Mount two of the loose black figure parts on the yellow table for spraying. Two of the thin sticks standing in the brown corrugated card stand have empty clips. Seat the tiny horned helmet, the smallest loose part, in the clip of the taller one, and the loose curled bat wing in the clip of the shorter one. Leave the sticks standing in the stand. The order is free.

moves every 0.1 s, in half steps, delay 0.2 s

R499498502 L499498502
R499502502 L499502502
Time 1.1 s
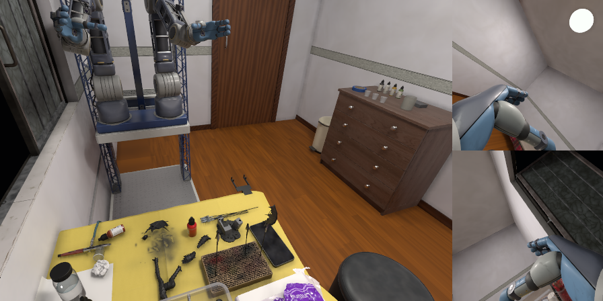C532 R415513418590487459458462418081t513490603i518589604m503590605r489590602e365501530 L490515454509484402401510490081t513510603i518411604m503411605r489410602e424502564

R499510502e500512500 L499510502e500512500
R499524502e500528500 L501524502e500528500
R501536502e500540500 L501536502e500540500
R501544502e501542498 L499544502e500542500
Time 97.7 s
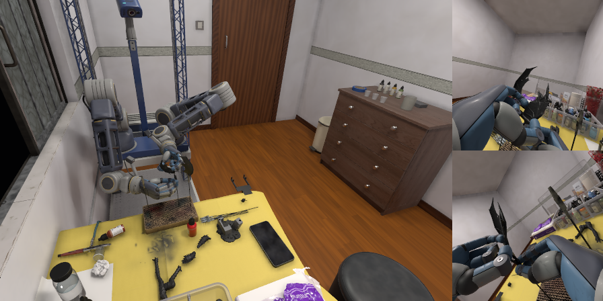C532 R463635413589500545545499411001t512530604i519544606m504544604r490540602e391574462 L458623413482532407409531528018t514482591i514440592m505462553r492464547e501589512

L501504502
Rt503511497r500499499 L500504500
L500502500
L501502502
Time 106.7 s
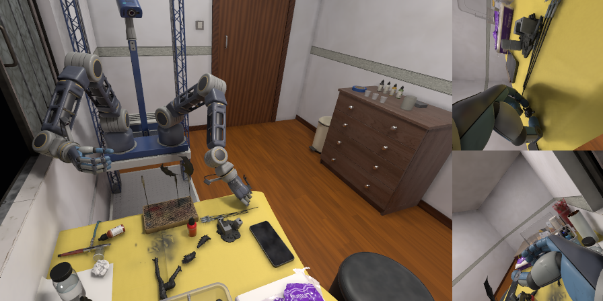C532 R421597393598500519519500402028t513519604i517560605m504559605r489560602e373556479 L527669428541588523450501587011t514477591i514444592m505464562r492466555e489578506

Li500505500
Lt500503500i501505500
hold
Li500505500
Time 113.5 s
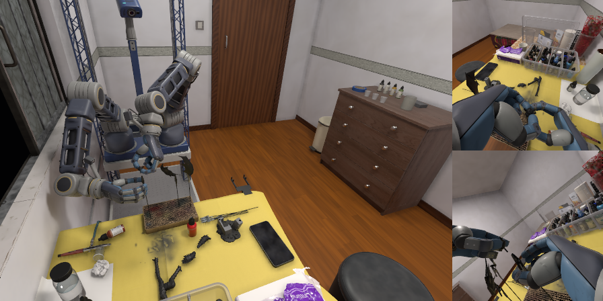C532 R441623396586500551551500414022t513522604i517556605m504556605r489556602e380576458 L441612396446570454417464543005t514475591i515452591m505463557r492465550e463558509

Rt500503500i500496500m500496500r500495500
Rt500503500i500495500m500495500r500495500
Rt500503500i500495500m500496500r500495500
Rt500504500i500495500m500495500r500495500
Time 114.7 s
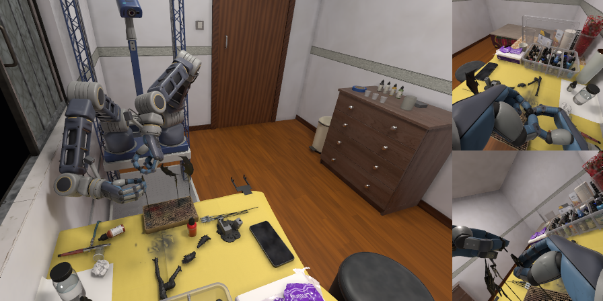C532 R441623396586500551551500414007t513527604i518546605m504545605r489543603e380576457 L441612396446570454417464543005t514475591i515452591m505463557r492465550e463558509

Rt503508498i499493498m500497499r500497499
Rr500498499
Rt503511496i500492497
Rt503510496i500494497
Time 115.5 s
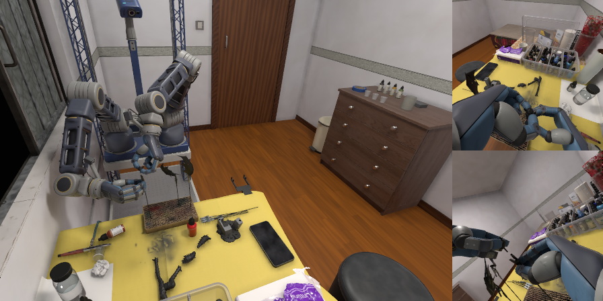C532 R441623396586500551551500414001t512530604i517544605m503543604r490540601e380576457 L441612396446570454417464542005t514475591i515452591m505463557r492465550e463558509

L501502502
Rt503510497i500492498m500498500r500499500 L501504502
Ri500492497 L501504502
L499504502
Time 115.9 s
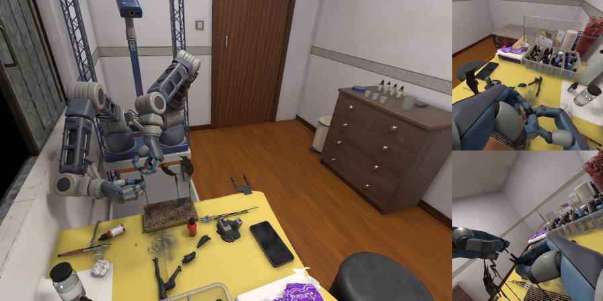C532 R441624396586500551551500414001t512530604i518545605m503544604r490540602e380576457 L441613396446570453417464541005t514475591i515452591m505463557r492465550e462557509

L500504500
Rt502512496m500498499 L500504500
L502504499
L501504502
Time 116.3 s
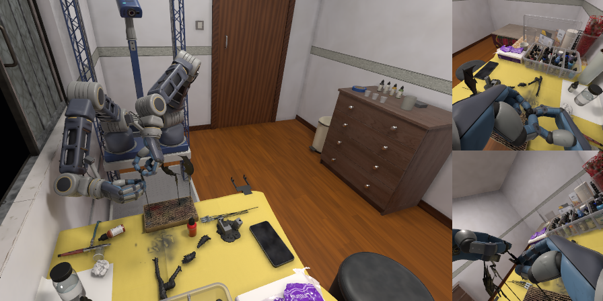C532 R441623396586500551551500414001t513530604i519544605m503543605r489540602e380576458 L441614396446570453417464541005t514475591i515452591m505463557r492465550e462558509

L501504502
L501504502
L500504500
Lt499498499i501503500
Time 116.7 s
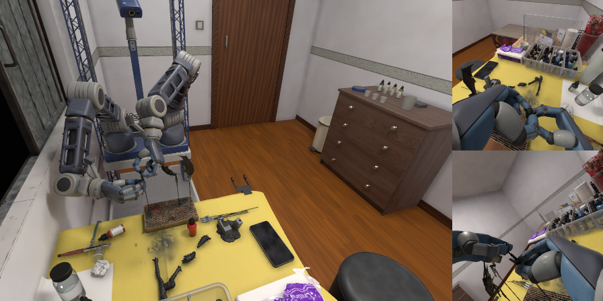C532 R441624396586500551551500414001t512530604i519544605m503543605r489540602e380576457 L441615396446570453417464541005t515475591i515452591m505463557r492465550e462558509

Rt503511496i498491496 Lt499497498i501503499m500500499
Lt499496498i501504499r500500499
Rt504512496r500499499 Lm500500498r500499498
Rt502506498i500495498m500499499r500499500 Lt499495498i500505498m500500498
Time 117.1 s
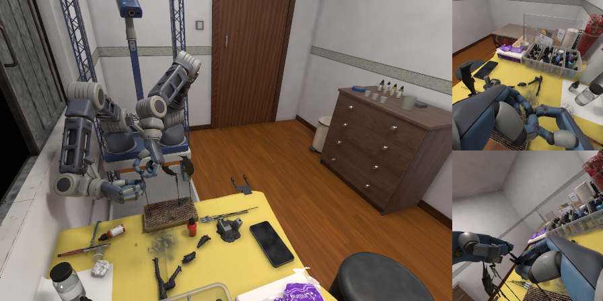C532 R441624395586500551551500414001t512530604i518544605m503543605r489540602e380576457 L441615396446570453417464542005t515475590i516452591m505463556r492465550e462558508

Rt500500501i501500500m500499500r500500501 Lm500500498r500499498
Rt500498500i501502500m500502500r500502500 Lm500499498
Rt500496500i501504500m500504500r500504500
R501498502t500492499i500512500m500514500r500515499 L499502502
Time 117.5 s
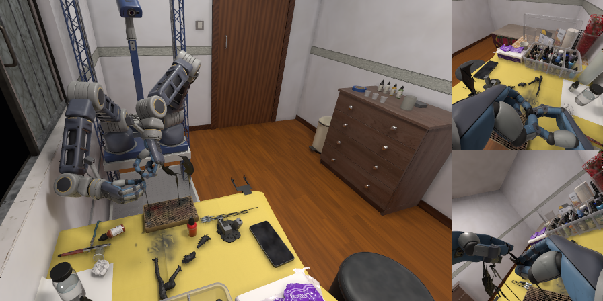C532 R441624396586500551551500414004t512528605i518546606m503544605r489540603e380576457 L441615396446570453417464541004t514475590i515453591m505463554r492464548e462558508

Rt500489499i500516499m500515500r500516500
Rt500490499i499512499r501512500
Rt500497500i499505500r500509500
Rt500501500i499500500m500501500r500505500
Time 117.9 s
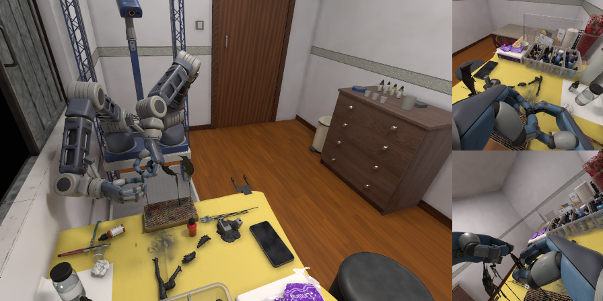C532 R441623396586500551551500414026t512519604i518558605m503557605r489554602e380576457 L441615396446570453417464542005t514475591i515453591m505462553r492464547e462558509

Rr500503500
Rt500502500i500499500
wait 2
L501498502
hold
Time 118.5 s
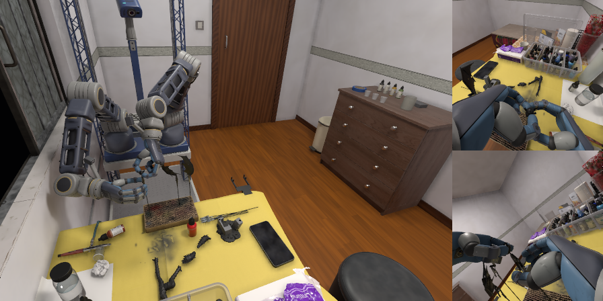C532 R441624396586500551551500414028t512519604i518560605m503559605r490560602e380576457 L441615396446570453417464542005t514475591i515453591m505462553r492464547e462558509

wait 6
R496498499 Lt500497498i500504499
R491498498 Lt500499500i500501500
R484498496 Lt500501500i500499500
R480498495 L501498502t500504500i500497500
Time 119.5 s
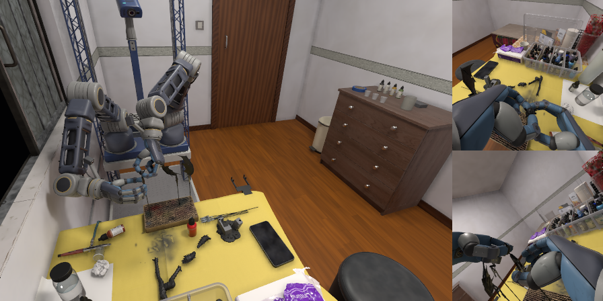C532 R440624395586500551551500414028t512519604i518560605m503559605r490560602e380576457 L441615396446570453417464541005t514475591i515452592m505462553r492464547e462558509

R477498498 L501496504t499506499i499494499
R478498504 L504492507t499511499i498485499m500501504r500501504
R479494514 L512484513t499507500i498488500m500500505r500502505
R482492524 L517474518t500502500i499493500m500500505r500502506
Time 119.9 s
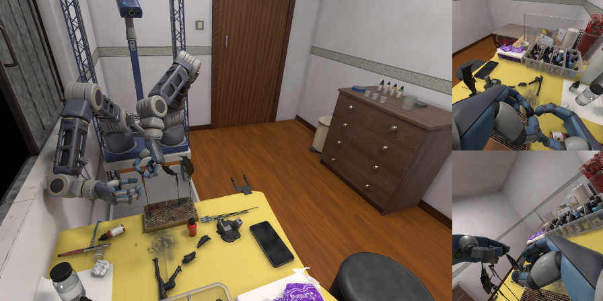C532 R436624394586500551551500414028t512519604i518560605m503559605r490560602e378576457 L442615396446570453417464541012t513479590i515448591m505462553r492464547e463558509

R484490533 L524462527498500499500m500500505r500501504
R486492539502500501500 L530454533495498497500t501498500m500501504r500500503
R491500536507506504500 L526454536487496497500m500501504r500500502
R498506530515514508500 L516460537478494494500
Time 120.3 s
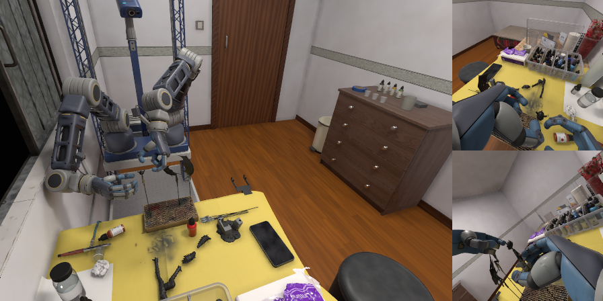C532 R432622400586500551551500414028t512519604i518560605m503559605r490560602e376573459 L446609401447570452416465542021t513483590i514438591m505463559r492466554e464556514

R499508527517518510500 L512470538471494493500
R499510527517518510500 L515478541470494496500
R499510527517518510500 L522492544471496500500
R499510527517518510500 L529506546472498503500
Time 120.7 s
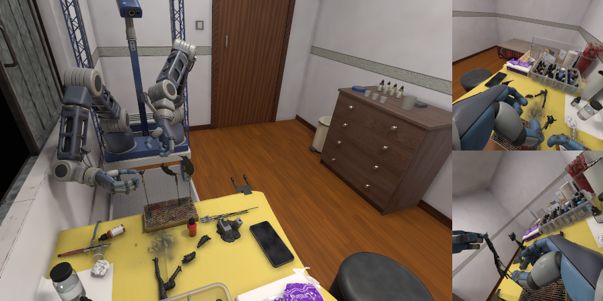C532 R432624406591500541541512410028t512519604i518560605m503559605r490560602e376566466 L451601408452562438413475543019t514483590i514438591m505463562r492466555e457549527

R501510527517518510500 L533520545473500509500
R501510527517518510500 L534530541476504513500
R499508527517516510500 L533540537479506514500
R501508527517516510500 L536552534483506515500
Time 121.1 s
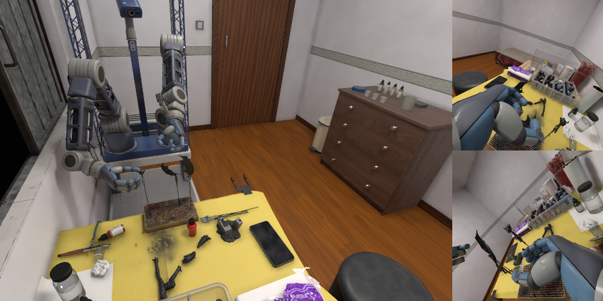C532 R432627411596502529527527408028t512519604i518560605m503559605r490560602e377560473 L457603417450546427414480547019t514483590i514438591m505463562r492466555e443544535

R501510527517518510500 L527558530486508518500
R499510527517518510500 L522562527488508518500
R499508527520518511500 L516564527490508517500
R501508527518518512500 L510564528491508519500
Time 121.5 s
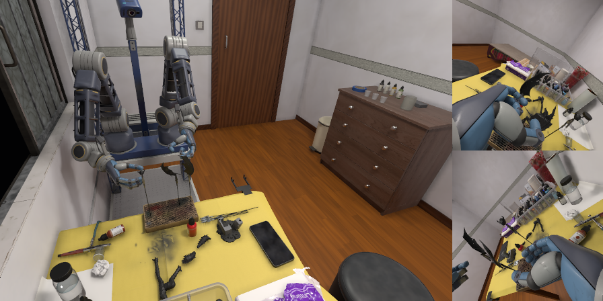C532 R432630417599507515511542410028t512519604i518560605m503559605r490560602e378554483 L464617424440529425420475554019t514483590i514438591m505463562r492466555e451546532

R503508526515516508500 L505560534491508519500
R501506520512514507500 L500558537491508519500e568530484
R500504516510510506500 L499546535492506517500e561528490
R499502513507508504500 L498532530493504512500e544522494
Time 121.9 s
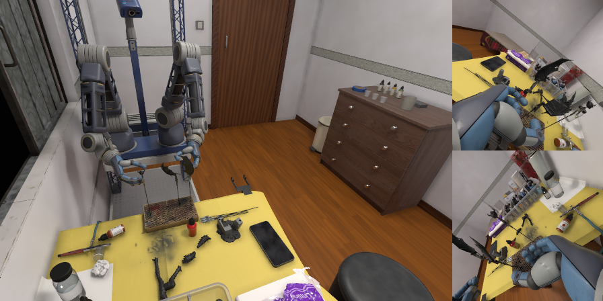C532 R433632421599512504496553415028t512519604i518560605m503559605r490560602e378550491 L465630431433515427427468561019t514483590i514438591m505463562r492466555e464551527

L496516518496502507500
hold
R499498502500500500500
R499500502
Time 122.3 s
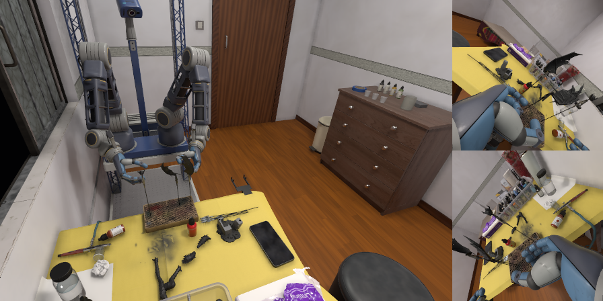C532 R433632422599514500492556418028t512519604i518560605m503559605r490560602e378549494 L465634435431508428430466563019t514483590i514438591m505463562r492466555e470554526

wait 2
Lt501499501i500498501
L499498502t517490503i499487505m499500510r500501503
Lt535474498i501470506m498483534r499497522
Lt541457487i505453496m498441541r496467544
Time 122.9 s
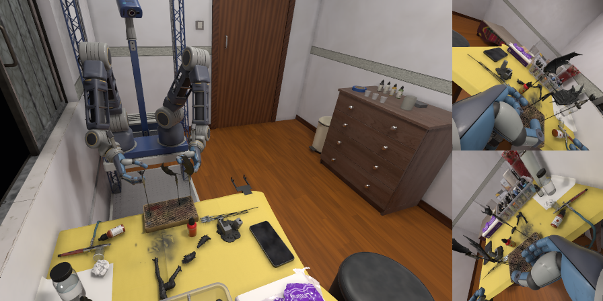C532 R433633423599514500492556418028t512519604i518560605m503559605r490560602e378549493 L465634435431508428431466563020t514483591i514438591m505463562r492466555e470554526

Lt527448475i508455486m499413517r494423531
Lt504451470i507472486m500426494r494416506
Lt491467479i505488491r497439483
Lt488483488i503496496m500488490
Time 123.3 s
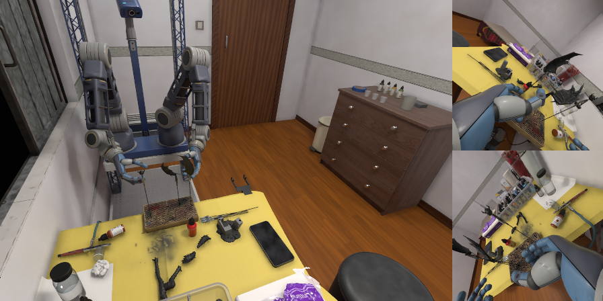C532 R433633423599514500492556418028t512519604i518560605m503559605r490560602e378549493 L465634435431508428431466563030t557446583i517393592m503414607r488439599e470554526

Lt493494497i502497497m500493493
Rt502501501i500502500 Lt496498501
Rt519508500i501510501m500508502r500503501 Li500499499
Rt538526491i502534495m500527503r499513502
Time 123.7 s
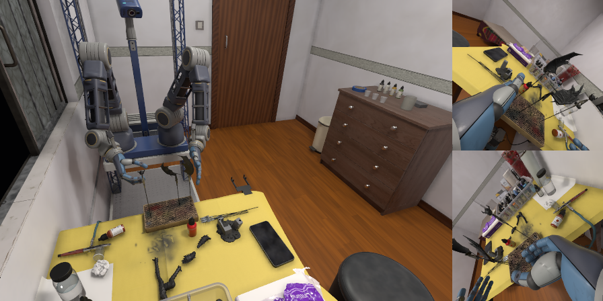C532 R433633423599514500492556418028t512519604i518560605m503559605r490560602e378549493 L465634435431508428431466563024t549413561i522380582m503373588r485379582e470554526

Rt542542477i504549485m500554493r497539496
Rt526553464i504545480m501555484r496553484
Rt501548464i503529481r497543482
Rt488532475m501517488r498526483
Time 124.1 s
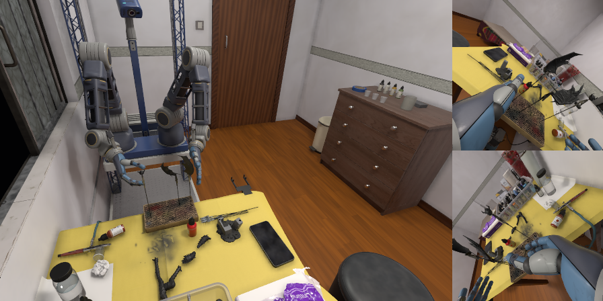C532 R433633423599514500492556418036t547539598i520590602m503585608r489574604e378549493 L465634435431508428431466563025t547413563i522379581m503371586r485379582e470554526

Rt490514490i500506494m500509492r499510491
Rt493505498i500503496m500507493r500505494
R502502499t496501501r500502497 L499502498
R504512493t497501500 L500512492
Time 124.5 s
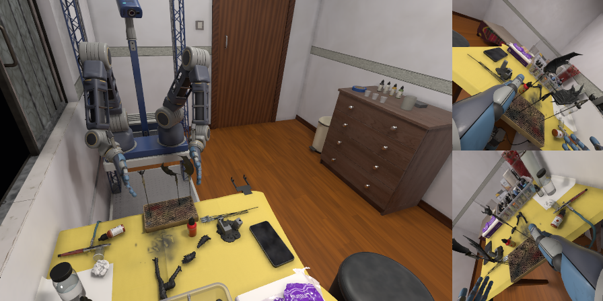C532 R433633423599514500492556418023t550585563i522618584m504624590r485619585e378549493 L465634435431508428431466563025t547413563i522379581m503371586r485379582e470554526

R511524487 L502524485
R515536479 L504538476
R518546476 L502546468
R520550474 L499548467
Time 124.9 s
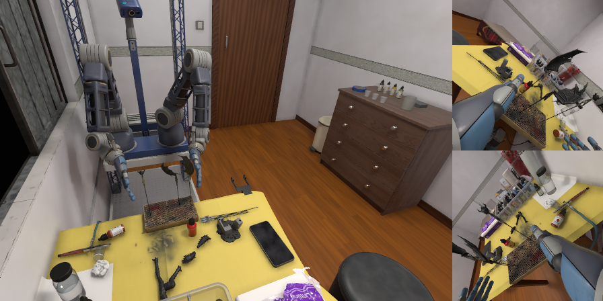C532 R434635421599514500492556418025t546587563i522620581m504629585r485621582e380551490 L465637433431508428431466563025t547413563i522379581m503371586r485379582e473557523

R519546478 L498544471
R516534483 L500534477
R511524489 L500524484
R506514492 L499514490
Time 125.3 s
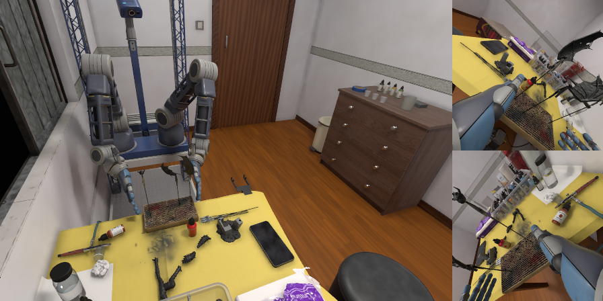C532 R438646415599514500493556418025t546587563i522620581m504629585r485621582e385558479 L465647426431508428431466563025t547413563i522379581m503371586r485379582e480565514

R505508497 L497508495
R504504501 L495502497
L496500499
R501498502
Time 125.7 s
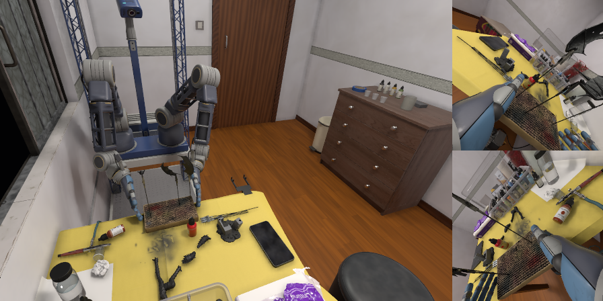C532 R440650413599514500493556418025t546587563i522620581m504629585r485621582e387561475 L465652423431508428431466563025t547413563i522379581m503371586r485379582e482569510

hold
hold
R501498502 L498498501
R505498503 L494498500
R507498504 L491498498
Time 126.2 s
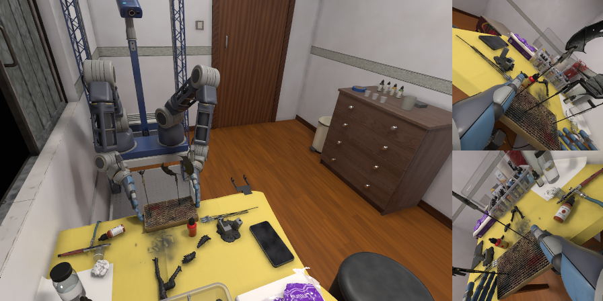C532 R441650413599514500492556418025t546587563i522620581m504629585r485621582e388561475 L465652423431508428431466563025t547413563i522379581m503371586r485379582e482569509

R507498504r500500501 L491498498
R508498506 L491498498
R508498506m500499501 L491498498e504504501
Rm500498502 L492498500r499503503e506504500
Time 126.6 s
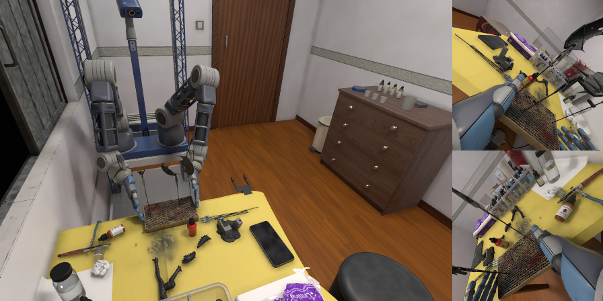C532 R442650413599514500492556418025t546587563i522620581m504630585r485623581e388561476 L464652422431508428430466563025t547413563i522379581m503371586r485377580e481569509

R505498503r500496504 L492498500r499503504
R505496503m499497503 L494496500
R505494503r499497503 L496494499
R503488503m499498503 L496490501
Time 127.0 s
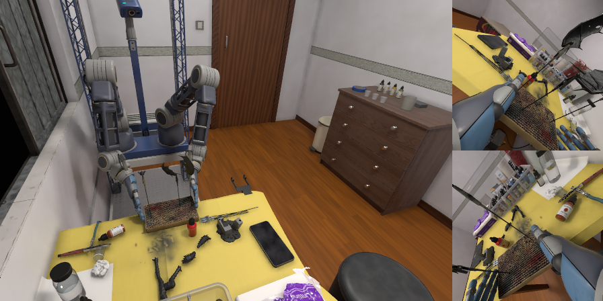C532 R443650414599515500491556417026t546587563i522620581m504630584r486623580e389561476 L463652422431509428430466563025t547413563i522379581m503371586r485375577e481569509

R503484503m500497503 L494486502r500506507
R503484503m500497504 L494484500r500506508
R503484503500498500500r501497503 L496484499r500507509
Rr501496504 L496488499r501509511
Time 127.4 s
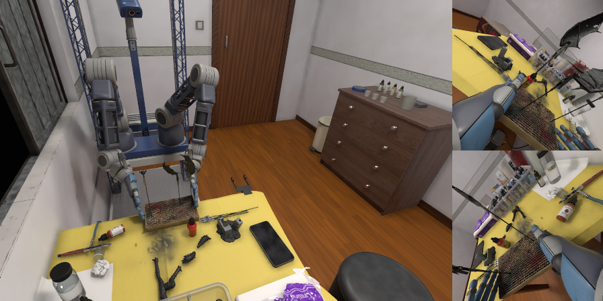C532 R443649414599515500491556418026t546587563i522620581m503630584r484623580e388560477 L463650422431509428430466562025t547413563i522379581m503371586r484374576e480568510

Rm501496505
hold
Lr501508509
Rm501495505r500497503 Lr501509509
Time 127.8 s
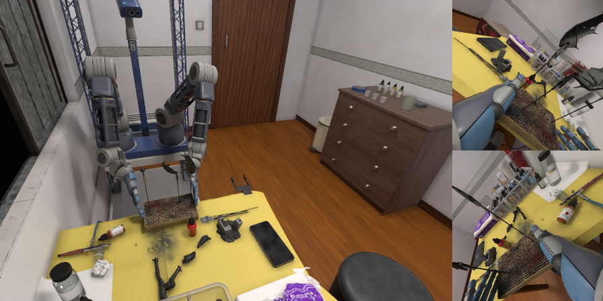C532 R443647414599516499491556418026t546587563i522620581m503630584r485623580e388558479 L463648422432509428430466562025t547413563i522379581m503371586r485375579e479567511

Lr501509510
Lr501510510
Rr500498503 Lr501511511
Rm500495506
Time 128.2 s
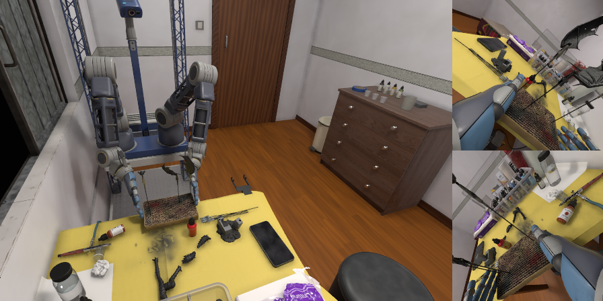C532 R442647414599516499490556418026t546587563i522620581m504630584r485622580e388558479 L463648422432509427429466562025t547413563i522379581m503371586r485377580e479567511

Rr500497504 Lr501511510
Rm500494507r500495506
Rr500494507
hold
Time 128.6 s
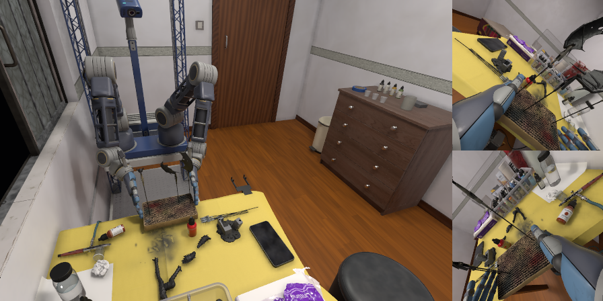C532 R442647414599516499490556418026t546587563i522620581m504631584r485624579e388558479 L463648422432509427429466562025t547413563i522379581m503371586r485378582e479566511

Rr500494507 Lr500509509
Rm500494507r500494507
hold
Rm500494506 Lr500511510
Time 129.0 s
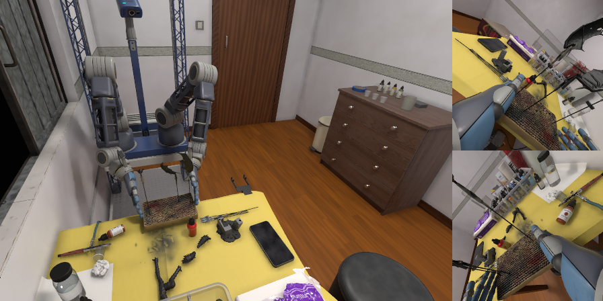C532 R442647414599516499490556418026t546587563i522620581m504630585r485623581e388558479 L463648422432509427429466562025t547413563i522379581m503371586r486379582e479566511

Rm500495505r500494506
Rr500494506 Lr499511511
Rm500494506 Lr499511511
hold
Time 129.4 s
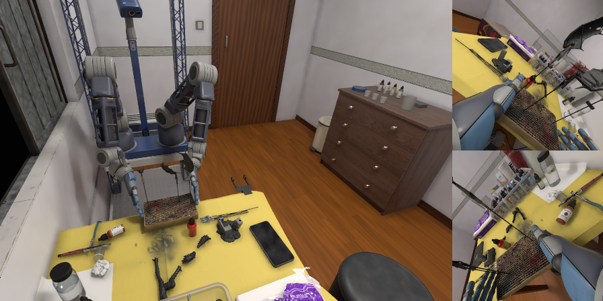C532 R442647414599516499490556418025t546587563i522620581m504629586r485622582e388558479 L463648422432509427429466562025t547413563i522379581m503371586r486378581e479566511

hold
hold
hold
R508494506 L489496499r501511511
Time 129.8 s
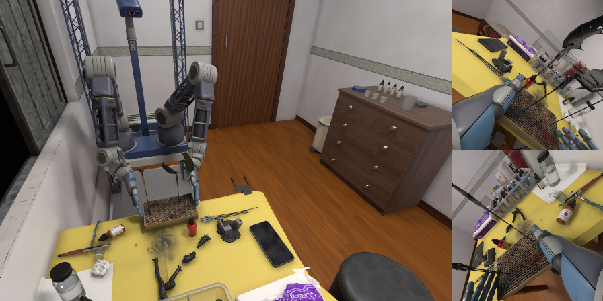C532 R442647414599516499490556417025t546587563i522620581m504628586r485621582e388558479 L464648422432509427429466562025t547413563i522379581m503371586r485378581e479566511

R510486506 L489486499
R510474506 L489472499
R510458506 L489458499r501511510
R510444506 L489446499r501510510
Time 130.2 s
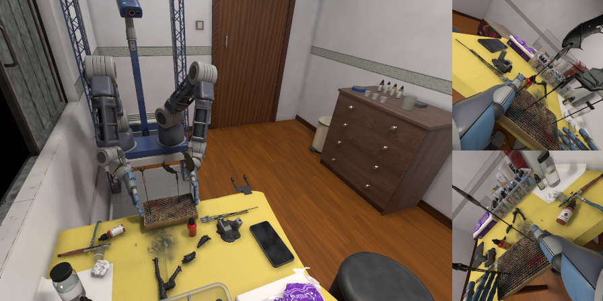C532 R442646414599516499490556418025t546587563i522620581m504628586r485621582e387558480 L463648422432509427429466562025t547413563i522379581m503371586r485378581e479566511

R510430506m500495505 L489430497r501511510
R513422501 L494422493r500512511
R528430488 L509430481e484480531
R547446473 L528446465r500512511
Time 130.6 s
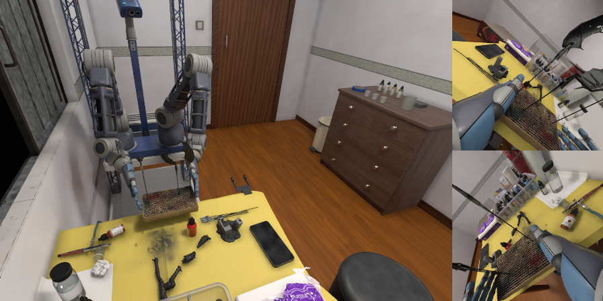C532 R442635414599517499489556418025t546587563i522620581m504628586r485622582e384553487 L463637422432509427429466562025t547413563i522379581m503371586r486377581e472558517

R562470462r501495505 L543468453
R571486456 L550486447
R574496453 L553496444
R574496451m499495505 L553496444
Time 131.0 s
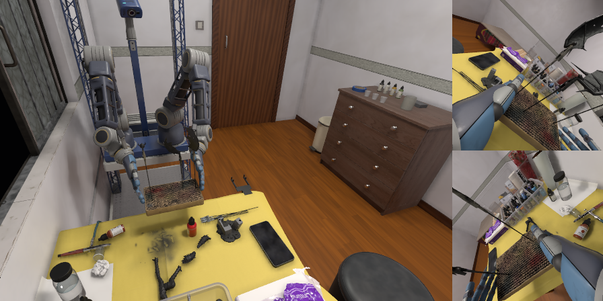C532 R449625407599517499489555417025t546587563i522620581m504629586r485622582e384552489 L471626416432510427429466562025t547413563i522379581m503371586r485379582e471556521

R572496453 L553496444e552548478
R572496453r500495506 L553496442
R574498453m499495506 L553496442
R574498451 L551498443
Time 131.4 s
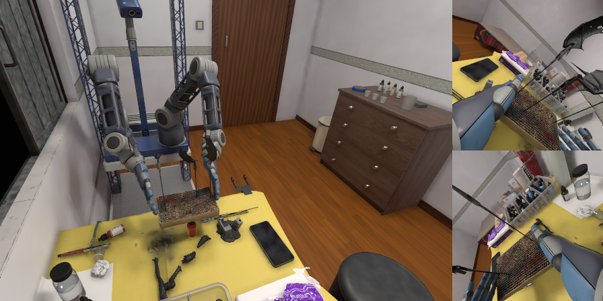C532 R463624395599517499490555417025t546587563i522620581m504629585r485622581e390558480 L484626404432510427429466562025t547413563i522379581m503371586r485379582e481564517

R572496453r500495505 L551498445
R572496453r500495505 L553496444
R574496451 L553496442r500510510
R574496451r501494506 L553496442
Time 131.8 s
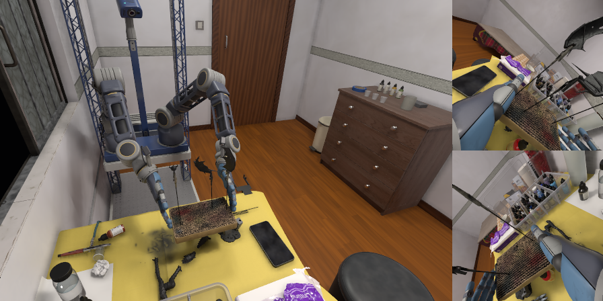C532 R476625384599517499490555417025t546587563i522620581m503629585r485622581e397568471 L497626392432510427429466562025t547413563i522379581m503371586r485379582e488575510

R572496452 L551496443
R570500454m500495505 L549500445
R564520460 L542518449
R554540471m501495505 L532540458r500510509
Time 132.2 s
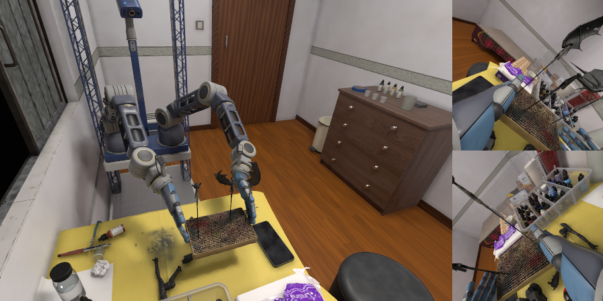C532 R489624371599516499490555417025t546587563i522620581m503629586r485622582e408582464 L511626380432509427429466562025t547413563i522379581m503371586r485379582e490586500

R536560486 L514560474
R521572501 L497572488
R510568506 L491568496
R508558508 L489556499
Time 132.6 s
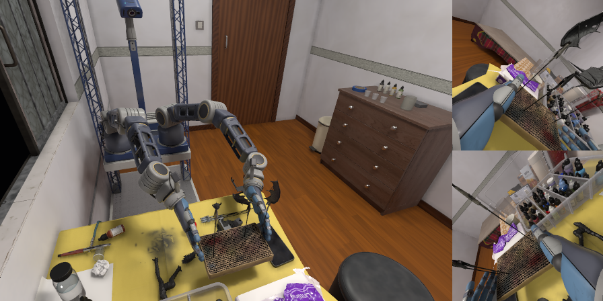C532 R499633364599517499490555417025t546587563i522620581m504629586r485622582e416600458 L520634372432510427429466562025t547413563i522379581m503371586r485378581e491602490

R508542506 L487540497
R508530506 L487530497
R508518506 L487522497r501511511
R508516508 L489514499
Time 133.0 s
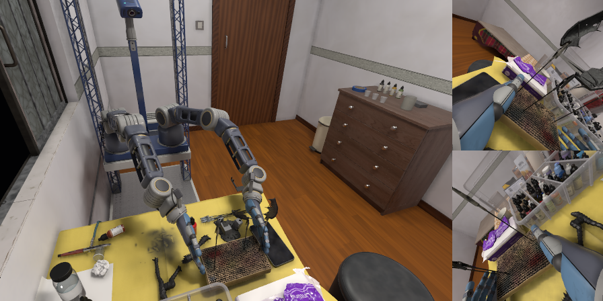C532 R499646363599516499490555417025t546587563i522620581m504629586r486622582e415606455 L520647372432509427429466562025t547413563i522379581m503371586r485378581e494609489

R508512508r500495506 L489510497
R508508508m499495505 L489508497
R508504508 L487504497
R508502508m499495505r500495505 L487500499
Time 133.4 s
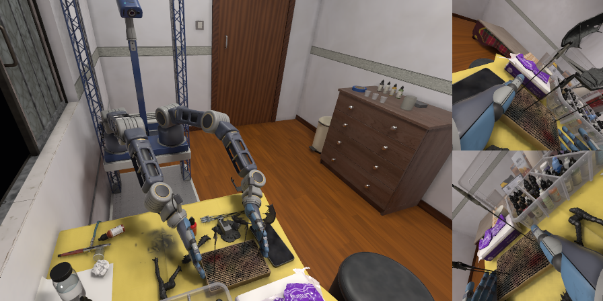C532 R499650363599516499490555417025t546587563i522620581m504629586r486622582e415608454 L520651372432509427429466562025t547413563i522379581m503371586r485378582e494612489

Rr500496505
L487498497
Rr500495505 Lr500511510
hold
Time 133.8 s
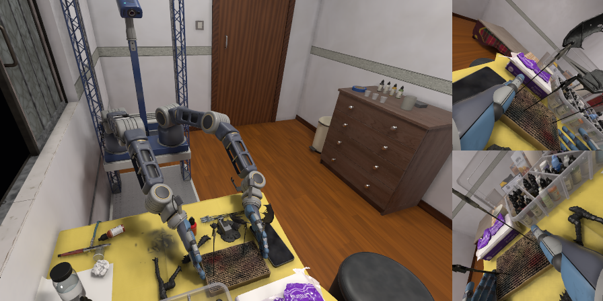C532 R499651363599516499490555417025t546587563i522620581m504629586r485622582e415608454 L520652372432509427429466562025t547413563i522379581m503371586r486378582e494612489

Lr499511510
hold
Rr500494506
Rm500495506
